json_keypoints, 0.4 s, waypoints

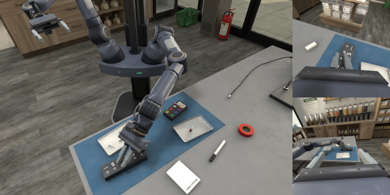R 443 -245 378, 64 74 -22, 75 -66 -2, 110. L 827 95 52, 66 -43 -62, -55 -84 0, 15. Camera 1159 259 701, -73 -12 -68, -12 99 -4
{"right": {"points": [366.7, -334.2, 404.4, 394.0, -202.8, 379.6, 492.0, -288.1, 376.4]}, "left": {"points": [748.3, 146.2, 126.0, 817.9, 80.4, 51.6, 836.9, 109.4, 51.8]}}

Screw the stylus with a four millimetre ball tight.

{"left": {"points": [731.4, 101.7, 124.4, 823.5, 75.0, 50.1, 827.1, 109.5, 50.2]}}
